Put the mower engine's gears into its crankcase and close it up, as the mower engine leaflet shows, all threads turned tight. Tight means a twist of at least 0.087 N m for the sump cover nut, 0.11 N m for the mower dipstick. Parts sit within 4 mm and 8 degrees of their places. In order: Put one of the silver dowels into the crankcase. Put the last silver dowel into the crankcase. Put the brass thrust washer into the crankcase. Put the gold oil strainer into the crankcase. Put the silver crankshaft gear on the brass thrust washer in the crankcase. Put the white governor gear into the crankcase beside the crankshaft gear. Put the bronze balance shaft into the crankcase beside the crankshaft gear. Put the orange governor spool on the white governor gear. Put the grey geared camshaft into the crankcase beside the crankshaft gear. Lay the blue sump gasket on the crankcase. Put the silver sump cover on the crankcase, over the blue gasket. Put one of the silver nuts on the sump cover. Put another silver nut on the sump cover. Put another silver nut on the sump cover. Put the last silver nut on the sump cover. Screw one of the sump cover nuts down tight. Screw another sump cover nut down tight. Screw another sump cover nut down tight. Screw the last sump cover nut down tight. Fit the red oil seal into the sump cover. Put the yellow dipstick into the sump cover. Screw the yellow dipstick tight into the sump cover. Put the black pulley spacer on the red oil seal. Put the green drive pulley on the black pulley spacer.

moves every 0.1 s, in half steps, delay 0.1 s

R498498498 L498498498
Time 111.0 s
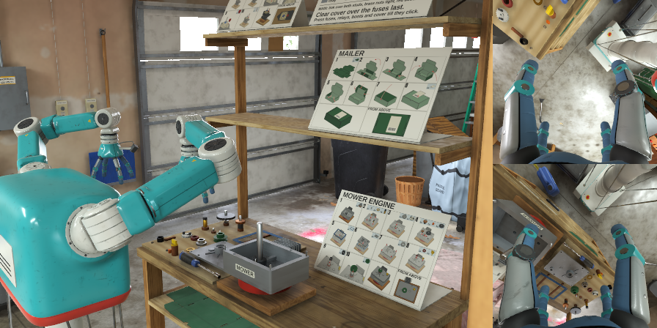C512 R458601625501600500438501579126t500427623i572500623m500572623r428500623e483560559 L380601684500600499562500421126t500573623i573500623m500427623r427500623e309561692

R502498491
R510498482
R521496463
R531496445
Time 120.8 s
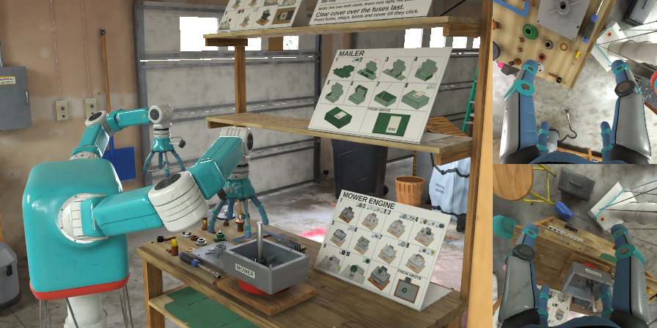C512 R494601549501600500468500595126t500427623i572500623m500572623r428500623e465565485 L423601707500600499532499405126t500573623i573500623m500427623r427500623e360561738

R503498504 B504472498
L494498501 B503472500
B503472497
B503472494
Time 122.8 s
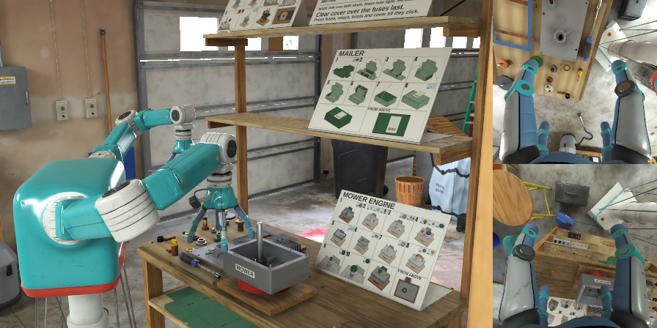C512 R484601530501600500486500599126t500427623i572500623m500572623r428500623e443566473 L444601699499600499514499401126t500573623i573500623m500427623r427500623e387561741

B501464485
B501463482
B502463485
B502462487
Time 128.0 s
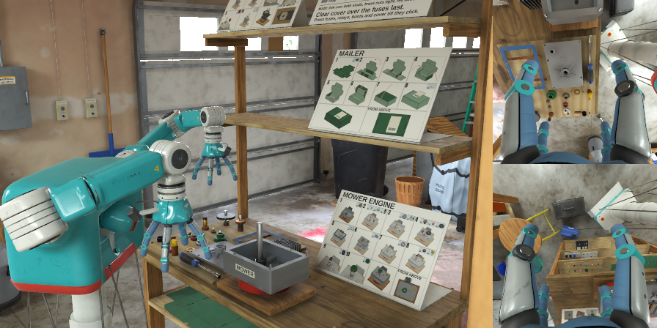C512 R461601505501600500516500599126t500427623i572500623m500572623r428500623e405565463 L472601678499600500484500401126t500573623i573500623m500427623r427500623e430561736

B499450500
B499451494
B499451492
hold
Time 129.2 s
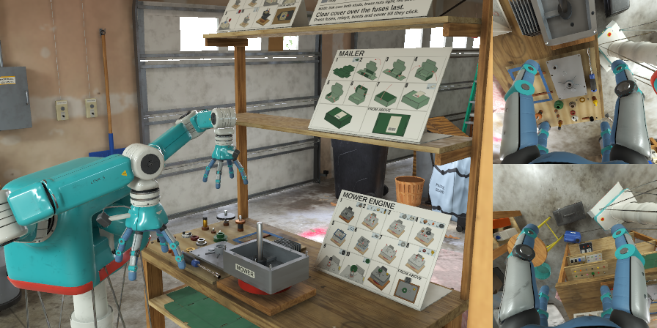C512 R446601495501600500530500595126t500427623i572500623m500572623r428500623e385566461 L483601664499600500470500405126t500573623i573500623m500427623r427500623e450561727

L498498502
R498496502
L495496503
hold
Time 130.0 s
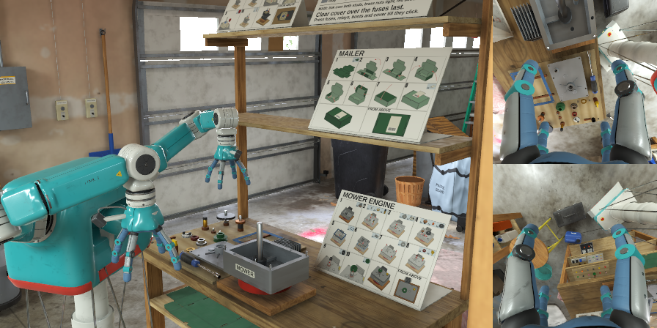C512 R446601495500600500531500595126t500427623i572500623m500572623r428500623e384565461 L484601664499600500469499405126t500573623i573500623m500427623r427500623e451561727

hold
B500500500
R500490500e504502499 L500490500e504500499
R502478500e509500496 L500478500e508494500
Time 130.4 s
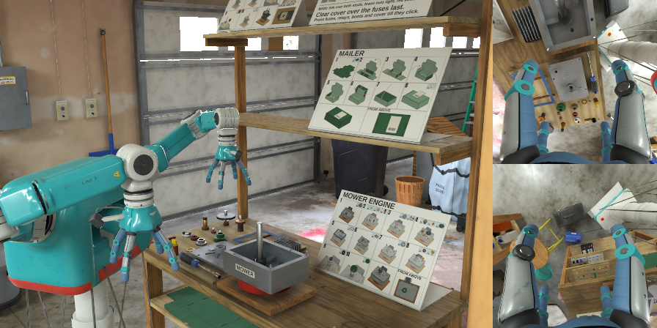C512 R445601495501600500531500595126t500427623i572500623m500572623r428500623e384565461 L484601663499600500469500405126t500573623i573500623m500427623r427500623e452561727

R500464498e507490494 L504464497e512482500
R492450500e509480496 L496450499e512474498
R495446503e514478499 L491444504e510474498
R501452504e512476500 L496452503e508474500
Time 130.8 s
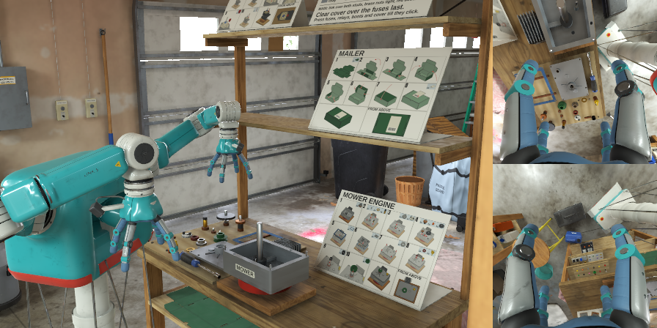C512 R445594494501600500532500595126t500427623i572500623m500572623r428500623e386563460 L485593663499600500469499405126t500573623i573500623m500427623r427500623e455557726

R502456502e508472498 L502458500e506470499
R500460500e506472499 L500460500e506470499
R498456498e508472498 L496454503e506472499
R498456500e506472499 L496456503e508472498
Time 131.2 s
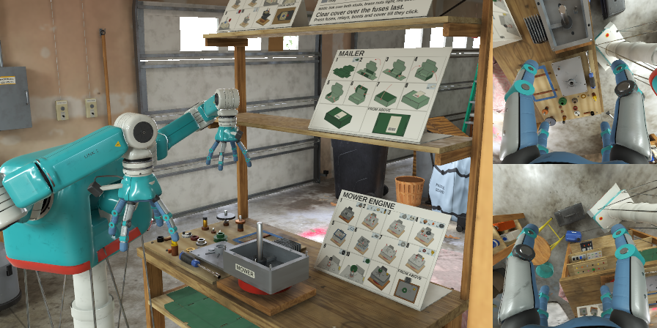C512 R446584494500600500532500595126t500427623i572500623m500572623r428500623e387557460 L484584663499600500469499405126t500573623i573500623m500427623r427500623e456551726

R500456502e508472500 L500456500e510472498
R500462500e506476499 L500462500e508474498
R498470500e504482497 L500472500e506480501
R496486501e504496499 Le506496501
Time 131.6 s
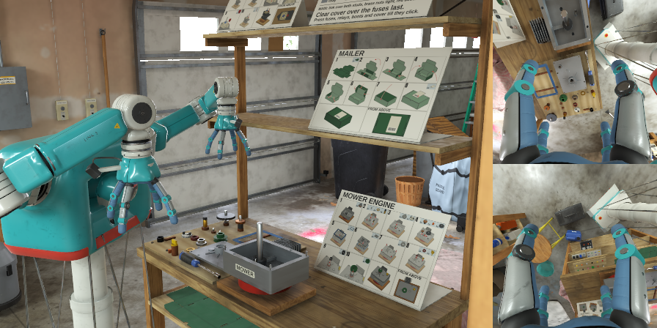C512 R446575494501600500532500595126t500427623i572500623m500572623r428500623e389551460 L484575663499600500469499405126t500573623i573500623m500427623r427500623e457545726

hold
hold
hold
hold
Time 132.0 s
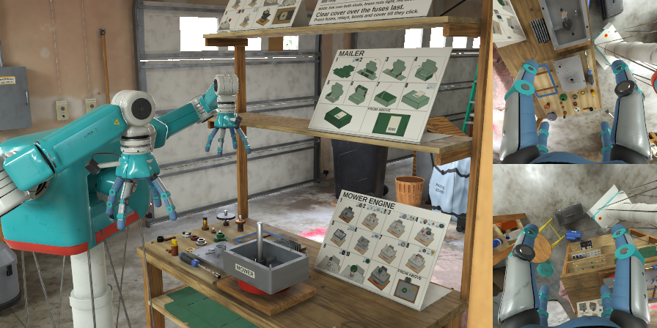C512 R445574494500600500532500595126t500427623i572500623m500572623r428500623e390551460 L484574663499600500469499405126t500573623i573500623m500427623r427500623e458545726

L503514526500494500500t500496500i496500500m500504500r504500500
L511536555500484500500t500488500i488500500m500512500r512500500
L516552578500470500500t500488500i488500500m500512500r512500500
L519562592500458500500t500490500i489500500m500511500r511500500
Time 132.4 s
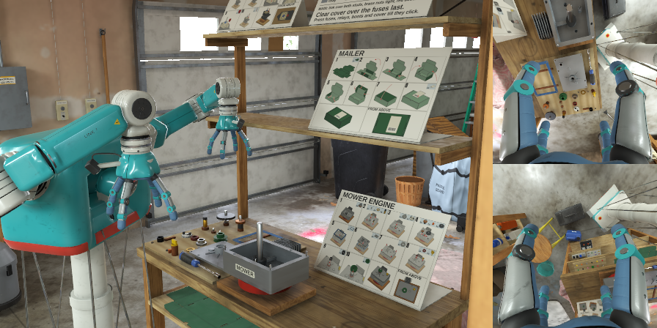C512 R446574494500600500532500595126t500427623i572500623m500572623r428500623e390551460 L486578669499600500474499403123t500568623i568500624m500432624r432500624e452544730

L523568600500448500500t500493500i489500500m500511500r511500500
L524570599500440498500t500495500i489500500m500511500r511500500
L524570599500434498500t500495500i489500500m500511500r511500500
L521572600500430500500t500495500i489500500m500511500r511500500
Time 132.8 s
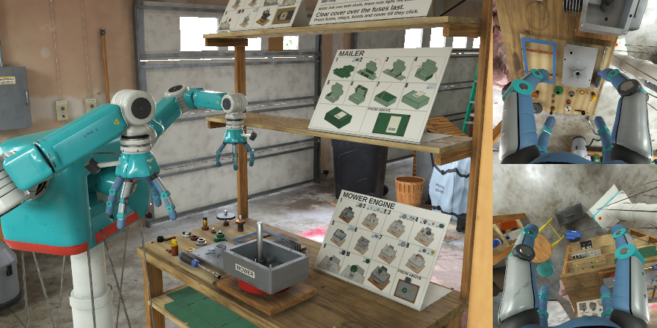C512 R445574494500600500532500595126t500427623i572500623m500572623r428500623e390551460 L490593690499600499512500401097t500557624i554500624m500446624r446500624e434535735

L499574594502426500500t500493500i489500500m500511500r511500500
L473578589502424500500t500492500i489500500m500511500r511500500
L458580584500422498500t500491500i488500500m500512500r512500500
L453580581500422498500t500491500i488500500m500512500r512500500
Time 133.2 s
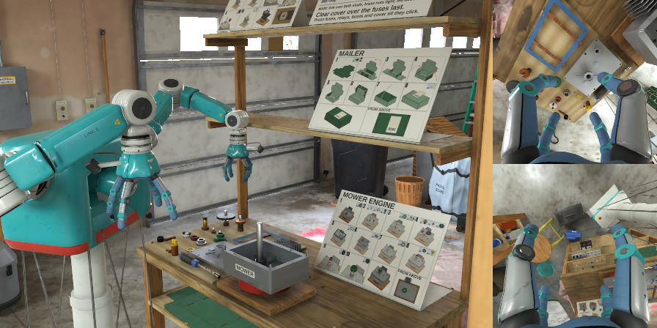C512 R446574494500600500532500595126t500427623i572500623m500572623r428500623e390551460 L490610711499600500563501422078t500549624i542500624m500458624r458500624e427529735

L453580581500422500500t500491500i487500500m500513500r513500500
L454582583500422500500t500488500i487500500m500513500r513500500
L454582583500426500500t500488500i487500500m500513500r513500500
L453582581500430500500t500487499i488500499m500512499r512500499
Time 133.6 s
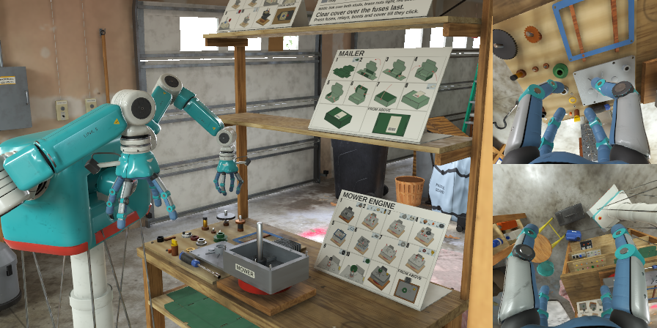C512 R445574494500600500532500595126t500427623i572500623m500572623r428500623e390551460 L479628729500600500596500472053t500538624i528500624m500472624r472500624e425527734

L454584583502434500500t500487499i493500499m500507499r507500499
L455584581502440500500t500487499i495500499m500505499r505500499
L456582576500448500500t500495500i496500499m500504499r504500499
L461576569500458500500t500492497i484500493m500516493r516500493
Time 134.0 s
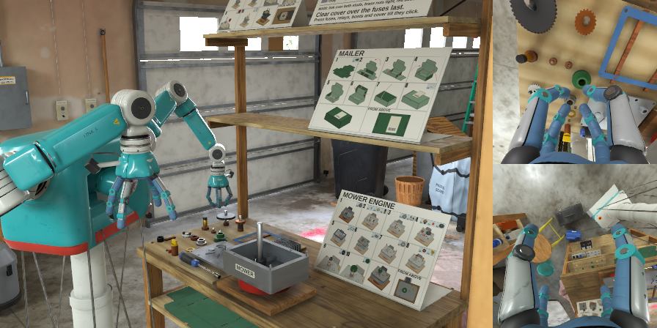C512 R445574494500600500532500595126t500427623i572500623m500572623r428500623e390551460 L469647747500600500598500522027t500523623i518500623m500482623r482500623e429534737

L472562553500474500500t500496500i499500500m500501500r501500500
L480546533500486500500t500491497i490500495m500510495r510500495
L489524517502494500500t500501501i507500503m500493503r493500503
L497506505t500498499i497500499m500503499r503500499
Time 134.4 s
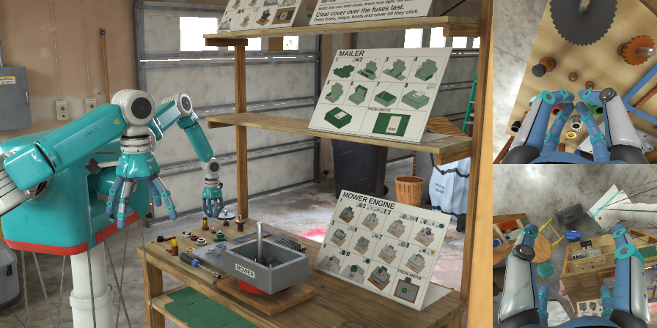C512 R445574494500600500532500595126t500427623i572500623m500572623r428500623e390551460 L462662759500600500590500543013t500515622i511500621m500489621r489500621e433544739

Lt500503502i507500503m500493503r493500503
Li505500502m500495502r495500502
hold
hold
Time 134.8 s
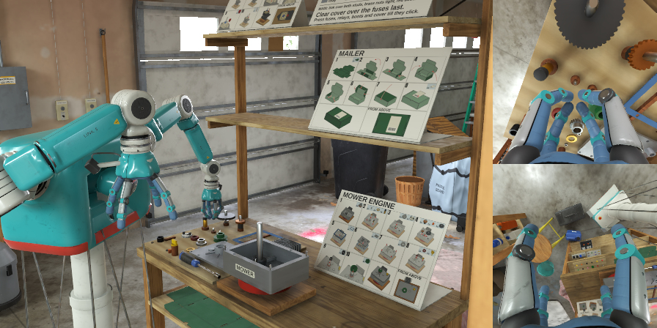C512 R445574494500600500532500595126t500427623i572500623m500572623r428500623e390551460 L461663759500600501590500544016t500516622i513500622m500487622r487500622e433545739

L500496498
hold
L500496500
hold
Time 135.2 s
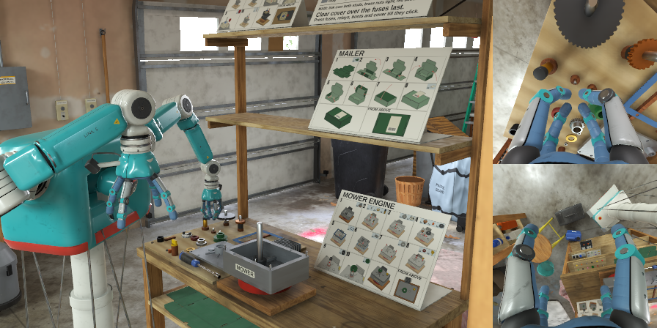C512 R445574494500600500532500595126t500427623i572500623m500572623r428500623e390551460 L462663759500600501590500544019t500517623i516500623m500484623r484500623e433545739

hold
L501526504
L502554508
L502562508
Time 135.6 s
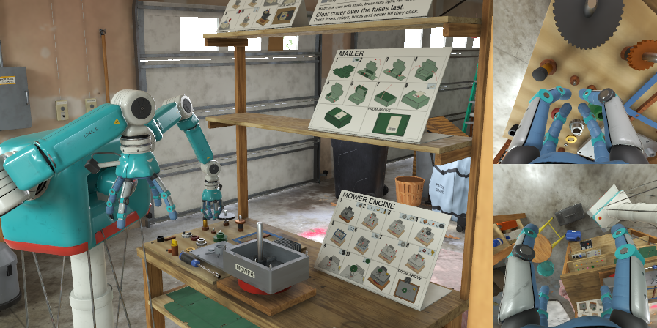C512 R445574494500600500532500595126t500427623i572500623m500572623r428500623e390551460 L462664760500600501590500544019t500517623i516500623m500484623r484500623e434547740

L501550506
L500528502
L498508500
L500498500
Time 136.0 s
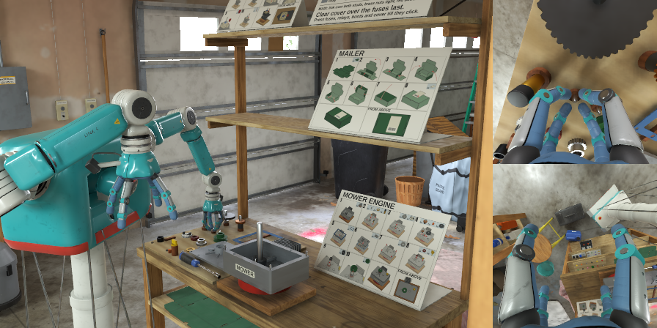C512 R445574494500600500532500595126t500427623i572500623m500572623r428500623e390551460 L462676761500600500590500544019t500517623i516500623m500484623r484500623e436557741

L500498500
Lt500496500i497500500m500503500r503500500
Lt500495500i496500500m500504500r504500500
Li496500500m500504500
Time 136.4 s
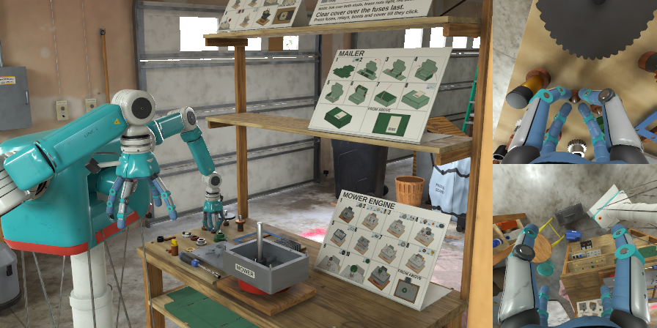C512 R445574494500600500532500595126t500427623i572500623m500572623r428500623e390551460 L462676761500600501590500544019t500516623i516500623m500484623r484500623e436557741

Lt500495500i495500500m500505500r504500500
Lt500495500i496500500m500505500r504500500
Lt500495500i495500500m500505500r504500500
Lt500495500i495500500m500505500r505500500
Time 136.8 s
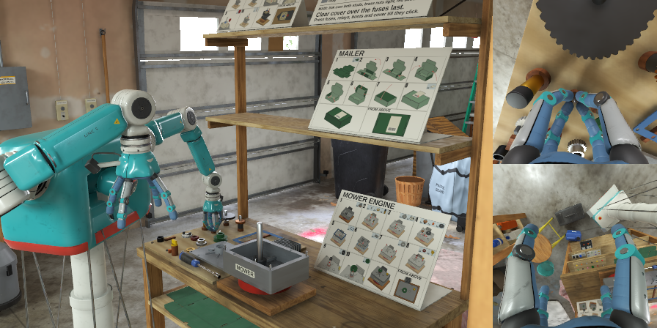C512 R445574494500600500532500595126t500427623i572500623m500572623r428500623e390551460 L462676761500600501590500544007t500510623i511500623m500489623r488500623e436557741

Lt500500499i495500500m500500499r505500500
Lt500497498i496500498m500505497r503500498
Lt500492495i489500493m500512493r510500493
Lt500487492i483500488m500519489r517500488
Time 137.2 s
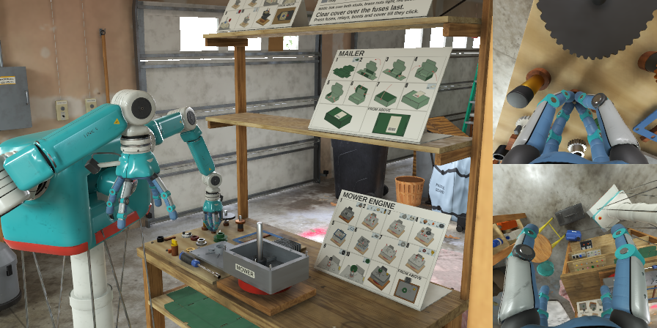C512 R445574494500600500532500595126t500427623i572500623m500572623r428500623e390551460 L462676761500600501590500544005t500509623i509500624m500490623r491500624e436557741

Lt500486492i481500487m500520488r519500488
L500492500
L500468498
L504444489
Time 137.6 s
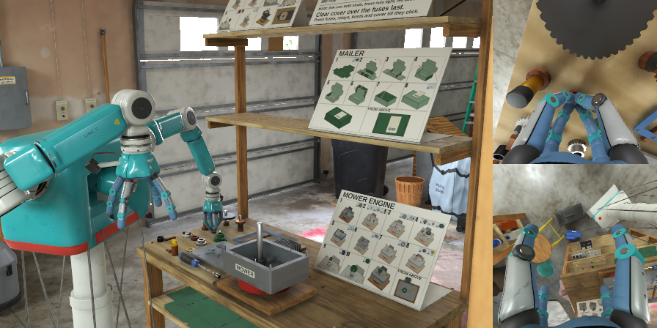C512 R445574494500600500532500595126t500427623i572500623m500572623r428500623e390551460 L462675761500600501590500544002t500507623i508500623m500491623r492500622e436557741

L517440456
L530450418
L538460398
L543468393500498500500
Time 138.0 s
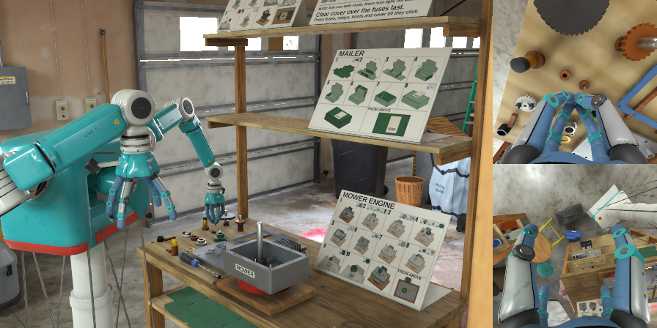C512 R445574494500600500532500595126t500427623i572500623m500572623r428500623e390551460 L466664751500600501590500544002t500507623i508500623m500491623r492500622e434547739

L545470391
L543472391500498500500
L541472392500496500500
L541472392
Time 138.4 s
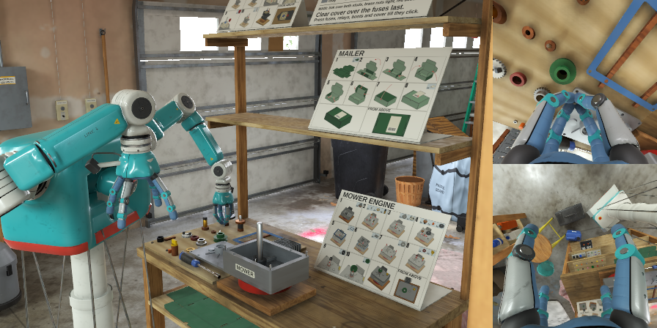C512 R445574494500600500532500595126t500427623i572500623m500572623r428500623e390551460 L476658727500600501590500544002t500507623i508500623m500491623r492500622e436545738

L541470392
L539470390498498500500e544528485
L534470389498496500500
L532470387
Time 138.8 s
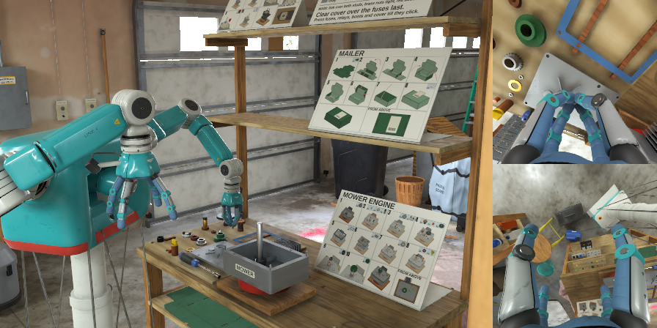C512 R445574494500600500532500595126t500427623i572500623m500572623r428500623e390551460 L486652703500600500589500546002t500507623i508500623m500491623r492500622e443551737

L526472388500498500500
L523470385500498500500
L515468385500498500500
L509468384500498500500
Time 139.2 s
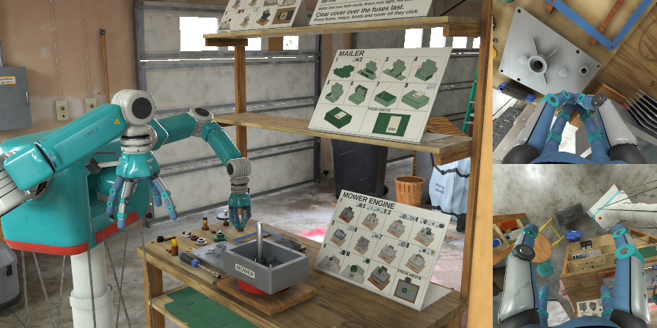C512 R445574494500600500532500595126t500427623i572500623m500572623r428500623e390551460 L493646678500600500588500548002t500507623i508500623m500491623r492500622e456559730

L499470384500498500500
L488470384500498500500e563528430
L481470386500498500500e560522424
L475474389500498500500e556518417
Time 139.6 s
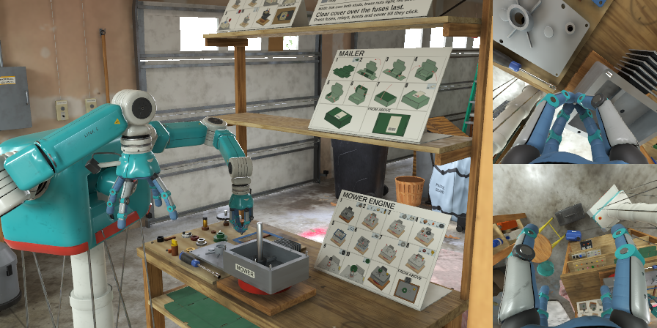C512 R446574494500600500532500595126t500427623i572500623m500572623r428500623e390551460 L494640652499600500587500549002t500507623i508500623m500491623r492500622e470566718

L472486393500498500500
L475502407
L484522442
L493534477
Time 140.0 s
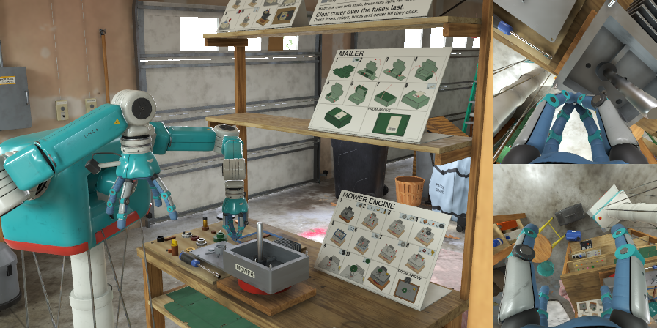C512 R446574494500600500532500595126t500427623i572500623m500572623r428500623e390551460 L489638629499600501586500550002t500507623i508500623m500491623r492500622e481571700

L497526495
hold
hold
hold
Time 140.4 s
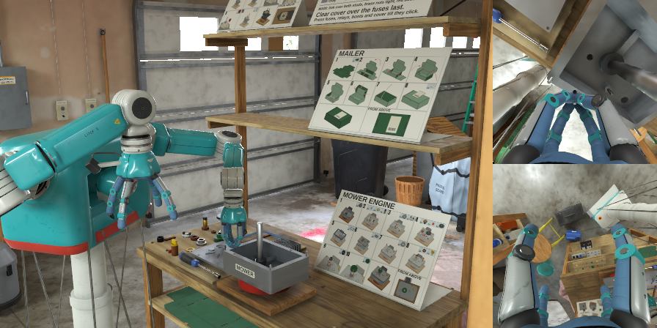C512 R446574494500600500532500595126t500427623i572500623m500572623r428500623e390551460 L489643626499600501586500550002t500507623i508500623m500491623r492500622e482575696

hold
hold
L496498503
hold
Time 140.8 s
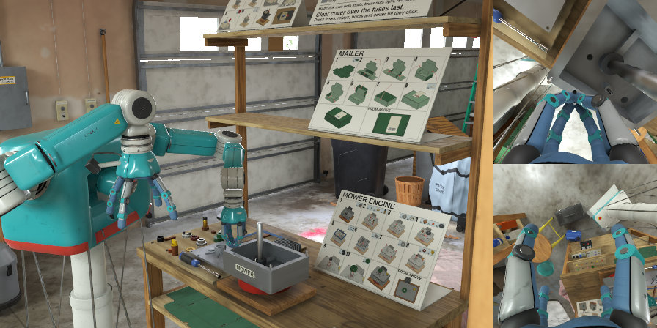C512 R446574494500600500532500595126t500427623i572500623m500572623r428500623e390551460 L489643626499600500586500550002t500507623i508500623m500491623r492500622e482575696

hold
L498496502
hold
L498498500
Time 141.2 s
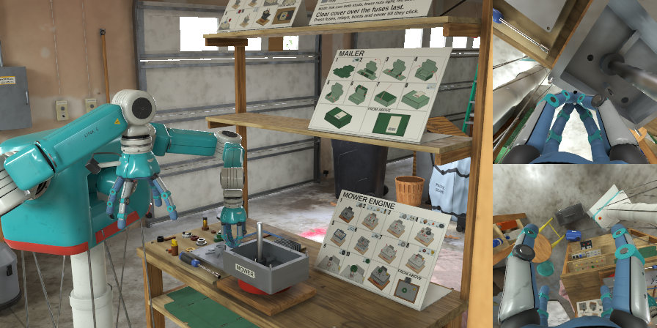C512 R446574494500600500532500595126t500427623i572500623m500572623r428500623e390551460 L488643626499600500586500550002t500507623i508500623m500491623r492500622e482575697

L500508498496498501500
L499516496494498499500
L500514498496500499500
L498510500
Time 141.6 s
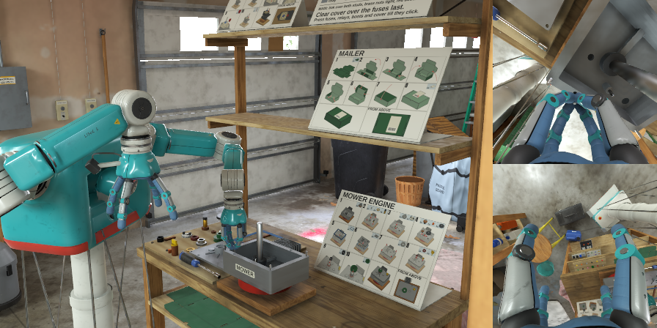C512 R446574494500600500532500595126t500427623i572500623m500572623r428500623e390551460 L489645626499600498586501551002t500507623i508500623m500491623r492500622e481577697

L498510500
L498510500
L498506500
hold
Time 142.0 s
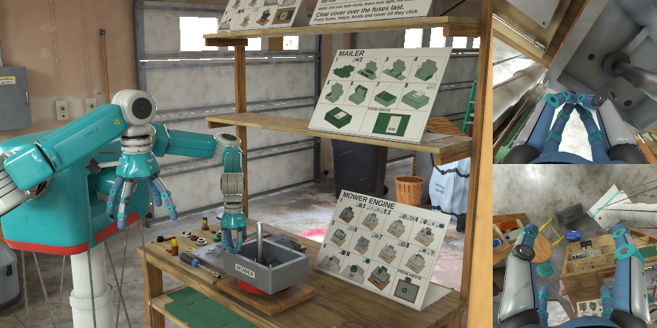C512 R446574494500600500532500595126t500427623i572500623m500572623r428500623e390551460 L489648626499600498586502551002t500507623i508500623m500491623r492500622e481578697

hold
hold
hold
Lt500490495i486500492m500514492r514500492
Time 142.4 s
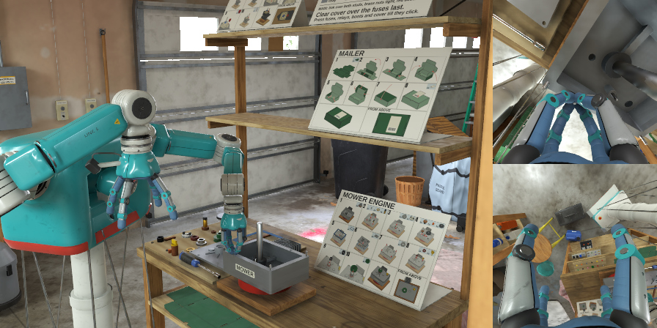C512 R446574494500600500532500595126t500427623i572500623m500572623r428500623e390551460 L488648626499600498586502551002t500507623i508500623m500491623r492500622e481578697

Lt500497498i495500497m500505497r505500497
Lt500501500i501500500m500499500r499500500
Lt500502500i502500500m500498500r498500500
Lt500503500i503500500m500497500r497500500
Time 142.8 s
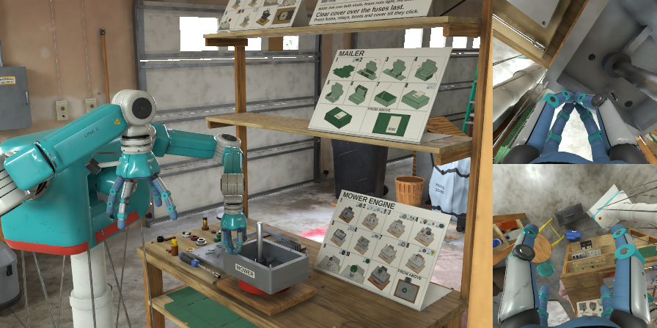C512 R446574494500600500532500595126t500427623i572500623m500572623r428500623e390551460 L488648626500600498586502551004t500508623i509500623m500490623r491500623e481578697

Lt500504500i504500500m500496500r496500500
Lt500506500i506500500m500494500r494500500
Lm500496500r496500500
Lt500504500r497500500
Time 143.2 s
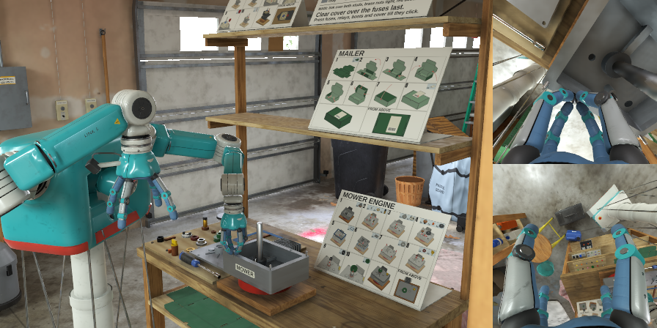C512 R446574494500600500532500595126t500427623i572500623m500572623r428500623e390551460 L488648626500600498586502551012t500512623i512500623m500487623r487500623e481578697

Lm500499500
L498492500
L498468502
L500446512
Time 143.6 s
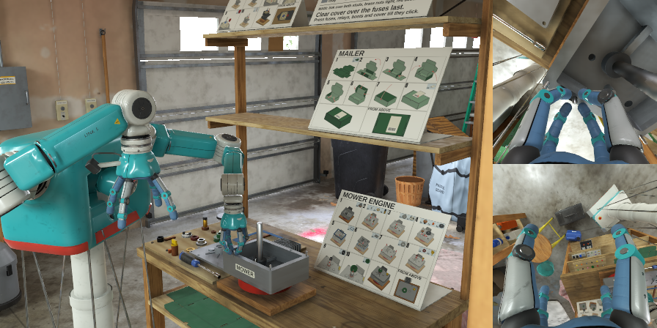C512 R446574494500600500532500595126t500427623i572500623m500572623r428500623e390551460 L488648626500600498586502551018t500516623i516500623m500484623r484500623e481578697

L509456551
L515484591
L517504615
L518514619
